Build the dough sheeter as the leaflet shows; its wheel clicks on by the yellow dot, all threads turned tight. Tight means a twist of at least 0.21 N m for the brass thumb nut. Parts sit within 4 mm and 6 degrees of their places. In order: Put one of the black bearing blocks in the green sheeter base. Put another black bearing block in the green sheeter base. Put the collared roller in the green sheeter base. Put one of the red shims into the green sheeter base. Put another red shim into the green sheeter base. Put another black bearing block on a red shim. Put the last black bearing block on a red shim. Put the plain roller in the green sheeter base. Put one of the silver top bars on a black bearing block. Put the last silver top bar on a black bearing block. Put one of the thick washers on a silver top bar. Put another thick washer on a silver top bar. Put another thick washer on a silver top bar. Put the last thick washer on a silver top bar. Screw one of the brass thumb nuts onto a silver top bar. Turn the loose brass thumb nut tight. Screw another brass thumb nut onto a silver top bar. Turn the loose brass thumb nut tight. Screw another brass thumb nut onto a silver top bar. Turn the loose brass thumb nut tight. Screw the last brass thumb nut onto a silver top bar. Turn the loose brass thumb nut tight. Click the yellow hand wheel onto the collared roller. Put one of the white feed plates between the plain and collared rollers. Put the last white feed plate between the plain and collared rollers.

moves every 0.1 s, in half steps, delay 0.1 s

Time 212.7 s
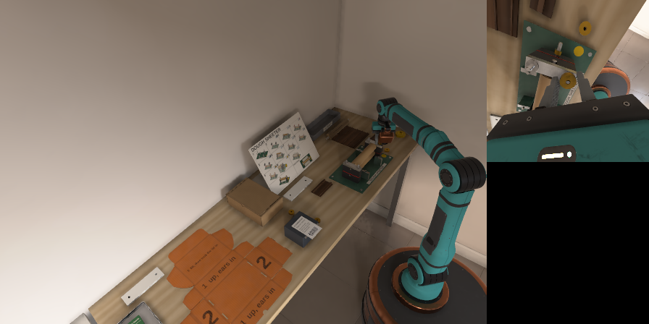C540 R655789599500600500599500483034

hold
hold
hold
R501496496
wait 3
R499498496500546500490
R499498496500590500500
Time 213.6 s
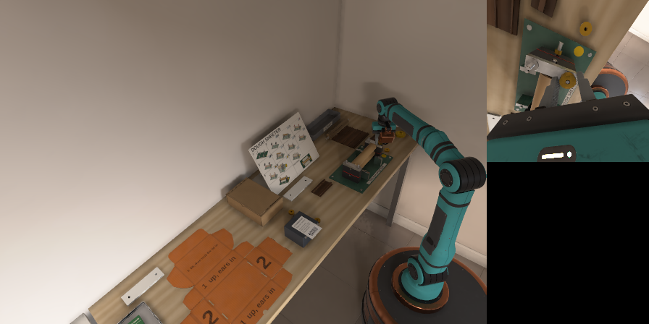C540 R655789599500600500599500483034

R502498498500624500500
R501498497500632500500
R501498497500634500500
R500498497500634500500
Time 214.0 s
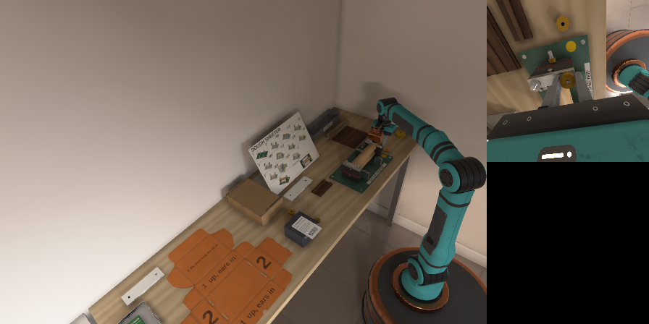C540 R655789599500600500563500422027

R499498497500634500500
R501498498500632500500
R501498496500632500500
R500498498500632500500
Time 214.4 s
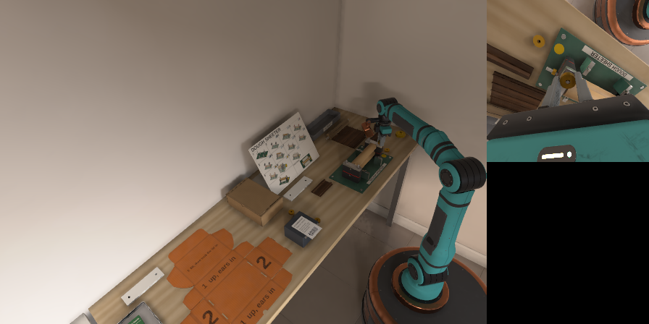C540 R655789599500600500487500401027

R501498498500634500500
R501498497500634500500
R500498497500634500500
R500498497500632500500
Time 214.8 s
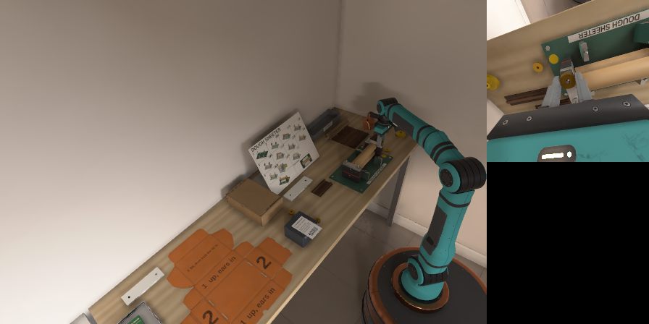C540 R655789599500600500419500441027

R499498497500632500500
R501498498500634500500
R500498498500634500500
R500498498500634500500
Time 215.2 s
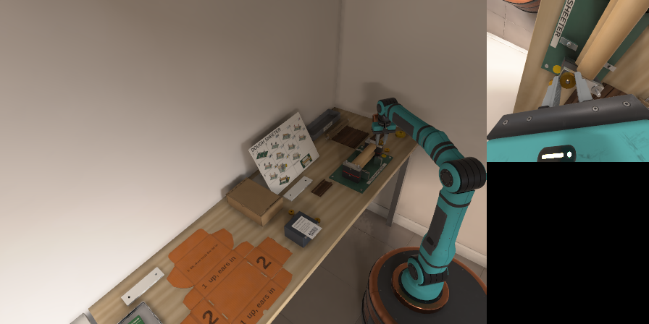C540 R655789599500600500402500518027

R501498498500632500500
R501498497500632500500
R500498497500632500500
R500498497500634500500
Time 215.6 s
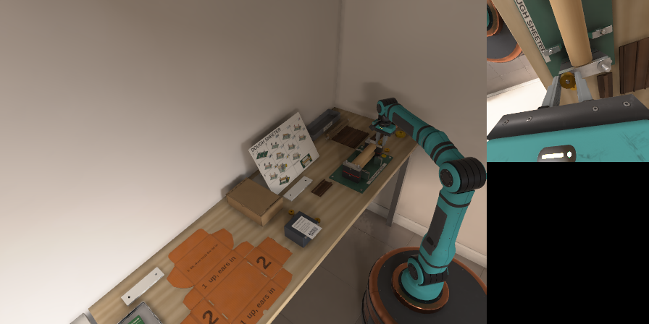C540 R655789599500600500445500584027

R501498498500634500500
R501498498500634500500
R500498498500632500500
R502498498500632500500
